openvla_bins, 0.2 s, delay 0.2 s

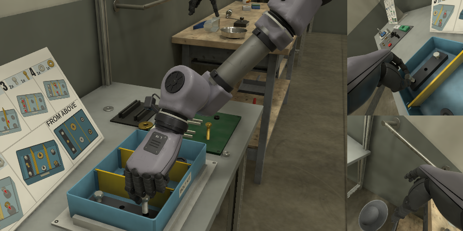R 130 -439 1527, 0 90 44, -92 -17 35, 96, tips 15 -12 123, 26 105 124, 5 106 125, -16 106 122, -40 102 103. L -54 156 693, -1 90 43, 60 -34 73, 3, tips 14 -34 124, 22 -60 125, 5 -45 63, -12 -42 56, -28 -39 51. Base. Camera 513, 0 -90 -44

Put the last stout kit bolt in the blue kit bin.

128 128 128 128 128 128 255 128 128 128 128 128 128 128 128 128 128 128 128 128 128 128 128 135 131 128 128 127 0 128 128 128 128 128 128 128 128 128 128 128 128 128 128 128 128 128 128
